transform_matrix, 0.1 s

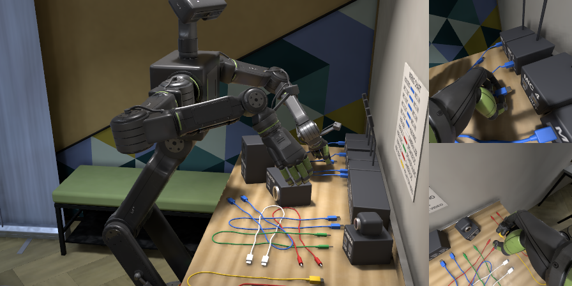R 417 -393 290, 29 46 -84, 60 -77 -22, 19, tips 15 30 125, 21 64 125, 4 64 125, -12 65 122, -27 67 109. L 511 316 27, 42 3 -91, 5 -100 -2, 5, tips 18 -33 107, 18 -59 109, 6 -45 63, -10 -43 56, -22 -42 51. Base. Camera 440 -1563 794, -20 92 -35, 98 21 0
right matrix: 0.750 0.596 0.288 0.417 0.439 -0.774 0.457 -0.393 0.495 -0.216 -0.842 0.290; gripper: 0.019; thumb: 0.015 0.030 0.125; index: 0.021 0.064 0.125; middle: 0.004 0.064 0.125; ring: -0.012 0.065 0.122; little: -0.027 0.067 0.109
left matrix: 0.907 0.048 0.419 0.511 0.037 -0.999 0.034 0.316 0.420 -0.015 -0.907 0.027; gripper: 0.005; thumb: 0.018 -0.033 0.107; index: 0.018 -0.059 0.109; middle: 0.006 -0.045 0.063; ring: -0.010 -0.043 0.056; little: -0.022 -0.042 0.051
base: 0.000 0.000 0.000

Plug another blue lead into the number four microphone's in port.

right gripper: 0.020; little: -0.028 0.067 0.109
left matrix: 0.906 0.067 0.418 0.532 0.055 -0.998 0.043 0.317 0.420 -0.016 -0.908 0.029; gripper: 0.000; thumb: 0.020 -0.048 0.098; index: 0.022 -0.043 0.099; little: -0.021 -0.041 0.051
